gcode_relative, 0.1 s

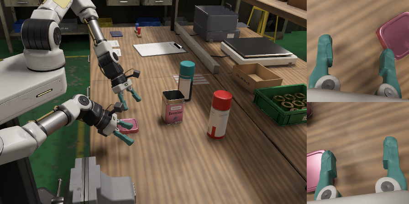R 394 220 52, 62 52 -59, 64 -77 0, 72. L 278 382 52, 59 0 -81, 0 -100 0, 72. Camera 859 -357 624, -46 72 -52, 83 56 3

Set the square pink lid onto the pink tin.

T1 G91 G1 X-0.9 Y1.6 Z-10.1 A-0.1 B0.0 C0.5 S72.0
T2 G91 G1 X1.4 Y-0.7 Z-10.0
